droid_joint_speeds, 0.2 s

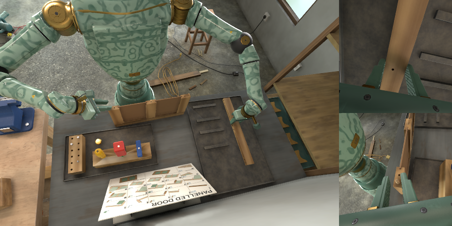R joints 61 64 -62 121 -89 82 -84, 340 -157 250, -21 68 -70, 95 30 0, 22. L joints 85 54 -114 57 -96 72 -25, 504 501 67, -1 -1 -100, -9 -100 1, 39. Torso joints 396. Base. Camera 741 -69 961, -38 22 -90, 28 95 11

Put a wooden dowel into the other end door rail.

[0.17, 0.22, 0.13, -0.05, 0.16, 0.31, -0.24, 0.80, 0.01, 0.00, 0.00, 0.01, -0.01, 0.00, 0.01, 0.73, 0.000, 0.000, 0.000, 0.00]
